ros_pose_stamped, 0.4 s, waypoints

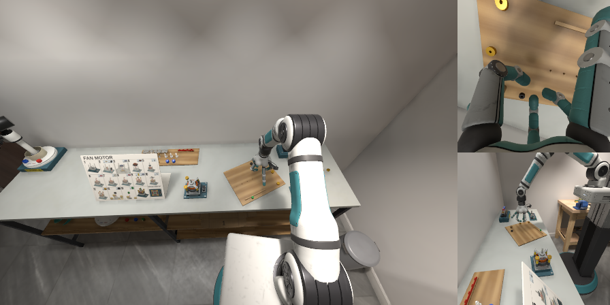R 632 67 943, -1 0 -100, 11 99 0, 30, tips 0 -23 132, 112 -36 130, 13 19 132, -14 19 132, -113 -37 129. Base. Camera 21 197 1808, 64 8 -76, 12 -99 0
pose: {position: {x: 0.6325, y: 0.0668, z: 0.9433}, orientation: {x: -0.057, y: -0.998, z: 0.000, w: 0.003}}
gripper: {position: 0.0300}
thumb: {thumb_x: 0.0000, thumb_y: -0.0228, thumb_z: 0.1325}
index: {index_x: 0.1118, index_y: -0.0362, index_z: 0.1302}
middle: {middle_x: 0.0133, middle_y: 0.0186, middle_z: 0.1323}
ring: {ring_x: -0.0137, ring_y: 0.0188, ring_z: 0.1324}
little: {little_x: -0.1126, little_y: -0.0366, little_z: 0.1293}
base: {forward: 0.0000, left: 0.0000, turn_left: 0.000}

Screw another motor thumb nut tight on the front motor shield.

pose: {position: {x: 0.6703, y: -0.0199, z: 0.9165}, orientation: {x: -0.176, y: -0.984, z: 0.001, w: 0.002}}
gripper: {position: 0.0302}
thumb: {thumb_x: 0.0000, thumb_y: -0.0227, thumb_z: 0.1325}
index: {index_x: 0.1143, index_y: -0.0369, index_z: 0.1275}
middle: {middle_x: 0.0133, middle_y: 0.0188, middle_z: 0.1322}
ring: {ring_x: -0.0138, ring_y: 0.0188, ring_z: 0.1324}
little: {little_x: -0.1125, little_y: -0.0363, little_z: 0.1295}
base: {forward: 0.0002, left: -0.0001, turn_left: -0.001}
